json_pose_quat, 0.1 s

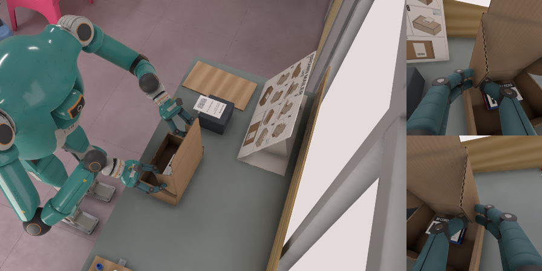R 542 -114 129, 84 24 -48, 21 -97 -12, 0, tips 0 -8 145, 12 7 146, -12 8 146. L 556 103 130, 81 -33 -48, -30 -94 14, 0, tips 0 7 146, 12 -8 147, -12 -9 146. Base. Camera 813 -632 1358, -14 52 -84, 93 36 6
{"right": {"position": [0.542, -0.114, 0.129], "rotation": [0.107, -0.858, -0.061, -0.498], "gripper": 0.000, "thumb": [0.000, -0.008, 0.145], "index": [0.012, 0.007, 0.146], "middle": [-0.012, 0.008, 0.146]}, "left": {"position": [0.556, 0.103, 0.130], "rotation": [0.138, 0.854, -0.098, 0.492], "gripper": 0.000, "thumb": [0.000, 0.007, 0.146], "index": [0.012, -0.008, 0.147], "middle": [-0.012, -0.009, 0.146]}, "base": [0.000, 0.000, 0.000]}

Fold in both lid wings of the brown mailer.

{"right": {"position": [0.536, -0.102, 0.116], "rotation": [0.093, -0.840, -0.001, -0.535], "thumb": [0.000, 0.003, 0.140], "index": [0.012, -0.002, 0.143], "middle": [-0.012, -0.003, 0.142]}, "left": {"position": [0.548, 0.093, 0.120], "rotation": [0.130, 0.837, -0.040, 0.530], "thumb": [0.000, -0.006, 0.139], "index": [0.012, 0.004, 0.142], "middle": [-0.012, 0.002, 0.142]}}
